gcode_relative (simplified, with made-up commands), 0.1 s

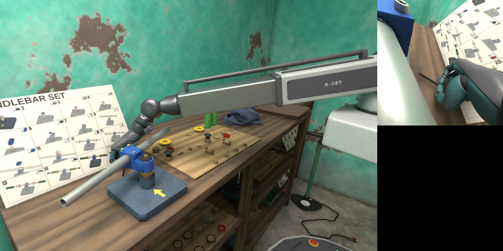R 518 700 11, -14 3 -99, 41 91 -3, 0, tips 18 39 104, 21 52 102, 7 32 75, -8 28 68, -17 31 60. Base. Camera -169 892 433, 78 -52 -36, -55 -83 2

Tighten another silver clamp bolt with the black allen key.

G91 G1 X0.2 Y0.1 Z3.6
M100 (ring) -0.3 0.4 -1.8
M100 (little) -0.9 0.6 -1.5
